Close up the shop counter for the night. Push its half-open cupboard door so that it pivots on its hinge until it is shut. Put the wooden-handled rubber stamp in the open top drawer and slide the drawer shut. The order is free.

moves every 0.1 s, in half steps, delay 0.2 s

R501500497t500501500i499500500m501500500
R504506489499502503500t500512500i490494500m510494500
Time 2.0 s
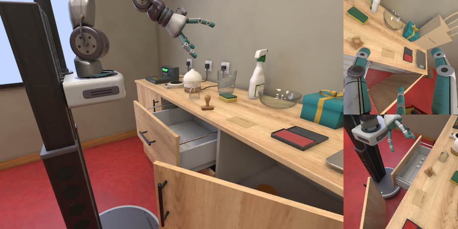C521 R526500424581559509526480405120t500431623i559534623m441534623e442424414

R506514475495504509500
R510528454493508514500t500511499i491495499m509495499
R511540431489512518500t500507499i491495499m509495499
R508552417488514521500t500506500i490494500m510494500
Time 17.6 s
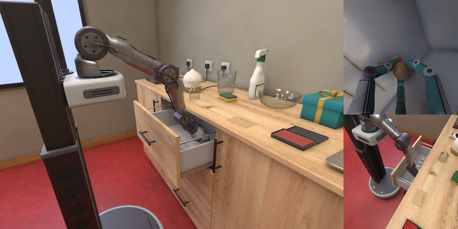C521 R543628468556578528574467442023t500482622i516509622m484509622e494530442

Rt500508497i491494496m509493496
Rt500499500i499500500m501500500
Rt500498500i502501500m498501500
Rt500496500i503502500m497502500
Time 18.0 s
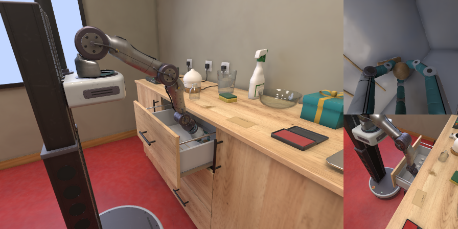C521 R542628468556578528574467442024t500482623i516509623m484509623e494530442

Rt500490500i509505500m491505500
R501498497t500489500i509505500m491505500
Rt500493500i507504500
Rt500497500i503502500m497502500
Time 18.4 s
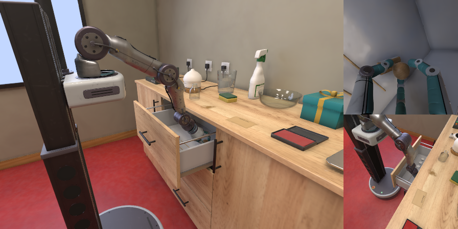C521 R542628468556578528574467442038t500474623i522513623m478513623e494530442

hold
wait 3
R488486492
R472472486
R449464479498498505500
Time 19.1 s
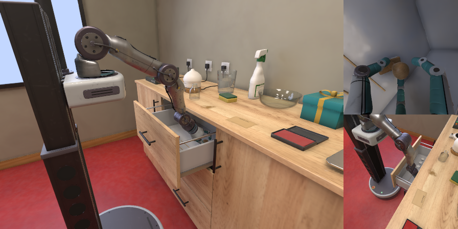C521 R543628468556578528574467442048t500469623i526515623m474515623e494530442

R429462475497498508500
R413464478496498515500
R404464487497500521500
R409450498498502525500
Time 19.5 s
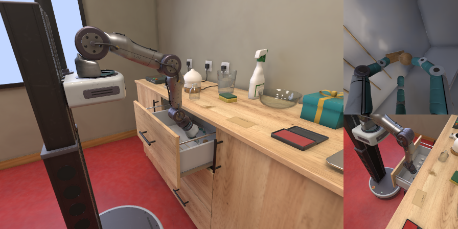C521 R533622464554579528576469443048t500469623i526515623m474515623e497519445

R418434509500506524500
R430420519503510525500
R436412525504514524500
R440408527504514523500
